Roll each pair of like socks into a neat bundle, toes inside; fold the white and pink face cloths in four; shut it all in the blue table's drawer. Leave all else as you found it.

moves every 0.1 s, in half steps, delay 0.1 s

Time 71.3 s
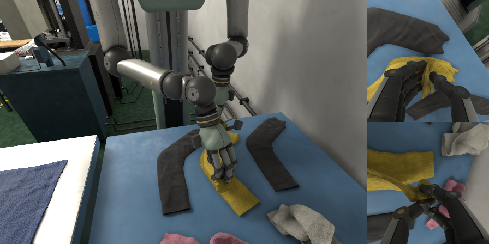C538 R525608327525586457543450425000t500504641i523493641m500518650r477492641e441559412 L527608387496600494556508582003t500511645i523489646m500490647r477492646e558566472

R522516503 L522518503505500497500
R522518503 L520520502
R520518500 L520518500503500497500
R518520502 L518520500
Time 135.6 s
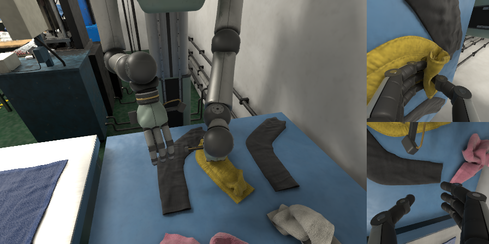C538 R480598340514593465534462414050t500465645i523532646m500533647r477533646e430568437 L524626370510574566493434575008t500512645i523490646m500487647r477489646e533545413

Li500499500
hold
Lt500497499
hold
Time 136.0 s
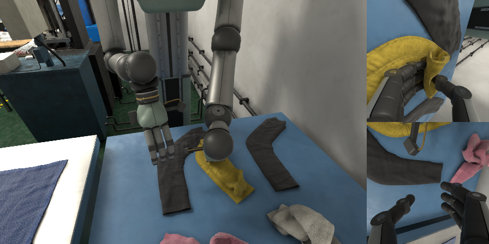C538 R480598340514593465534462414050t500465645i523532646m500533647r477533646e430568438 L524626370510574566493434575008t500512645i523489646m500487647r477489646e533545413

L501500504
hold
L503498507
hold
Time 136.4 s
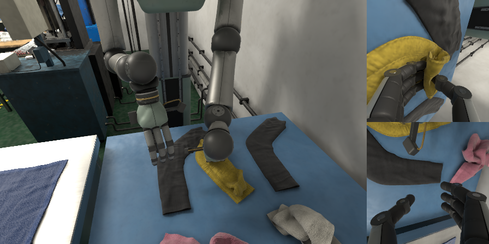C538 R480598340514593465534462414050t500465645i523532646m500533647r477533646e430568437 L524626371510574566493434575008t500512645i523489646m500487647r477489646e533546414

L501500504
hold
hold
L502498502485500503500
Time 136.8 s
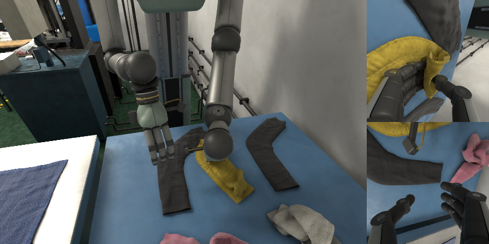C538 R480598340514593465534462414050t500465645i523532646m500533647r477533646e430568437 L524626371510574566493434575008t500512645i523489646m500487647r477489646e533546414

L502496502472500504500t500501500i500496501m500499500r500497501
L503496507467500503500t500510500i500489501m500492500r500489501
L501496504467500503500t500516500i500484501m500486500r500484501
L500496502472500504500t500516500i500486500m500487500r500486500
